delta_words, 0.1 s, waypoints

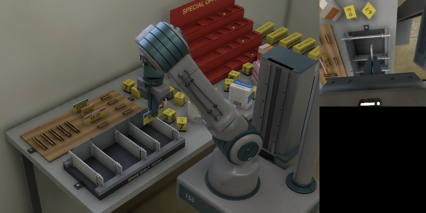R -18 974 1322, 0 100 1, 69 0 -72, 3. Base. Camera 1115, 0 58 81, 100 0 0

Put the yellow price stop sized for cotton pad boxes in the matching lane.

R right 22 down 9 near 12 tipaway 0 close 3 B500500500
